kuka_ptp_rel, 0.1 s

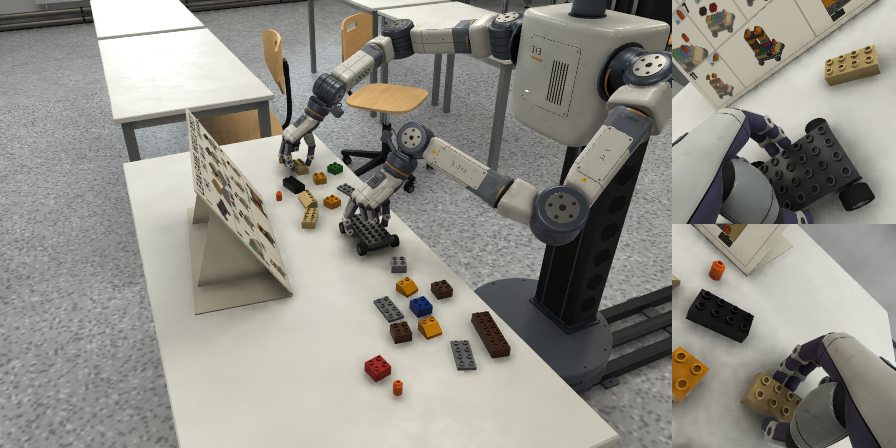R joints 73 63 -88 90 59 -45 39, 623 -380 781, 0 0 -100, 100 0 0, 34, tips 15 22 124, 24 71 125, 6 71 125, -10 40 66, -21 39 60. L joints 52 16 -59 94 22 -88 57, 604 23 795, 0 0 -100, -100 1 0, 65, tips 15 -6 125, 24 -86 125, 6 -86 125, -10 -43 56, -22 -42 51. Torso joints 600. Base. Camera 1066 959 1455, -32 -78 -53, -92 39 -2

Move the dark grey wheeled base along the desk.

R: PTP_REL {A1 -0.05, A2 -0.14, A3 -0.01, A4 -0.12, A5 -0.06, A6 0.03, A7 0.05}
R: GRIP(26.4)
R: SET_index({index_x 0.0, index_y -1.2, index_z 0.0})
R: SET_middle({middle_x 0.0, middle_y -1.2, middle_z 0.0})
L: PTP_REL {A1 0.53, A2 0.09, A3 0.48, A4 0.47, A5 0.54, A6 -0.83, A7 -0.29}
L: GRIP(76.6)
L: SET_thumb({thumb_x 0.0, thumb_y -0.9, thumb_z 0.0})
L: SET_index({index_x 0.0, index_y 1.5, index_z 0.0})
L: SET_middle({middle_x 0.0, middle_y 1.6, middle_z -0.1})
L: SET_ring({ring_x 0.0, ring_y 1.0, ring_z 4.0})
L: SET_little({little_x 0.0, little_y 0.0, little_z 4.0})
